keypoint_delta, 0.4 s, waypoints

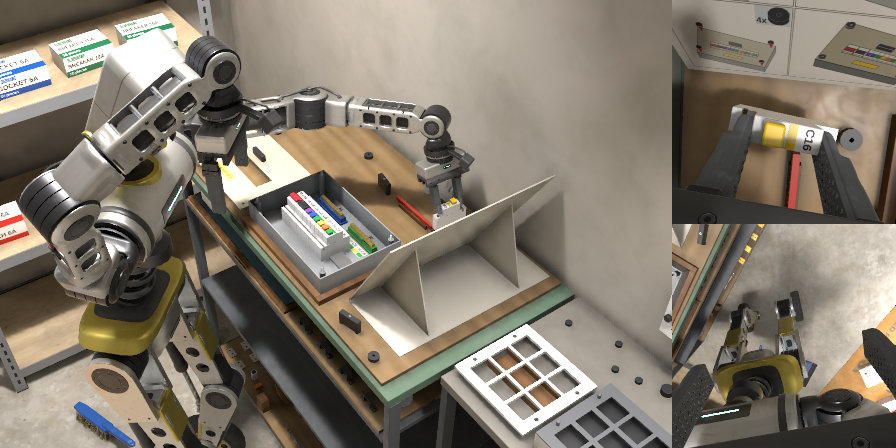R -185 748 969, 0 100 0, -19 0 -98, 110. L 230 1164 1404, 18 96 -20, -90 8 -43, 44. Base. Camera 1281, -2 66 76, 100 3 0

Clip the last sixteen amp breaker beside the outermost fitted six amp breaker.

R500500500 L428463458486508566476505485 B500500500
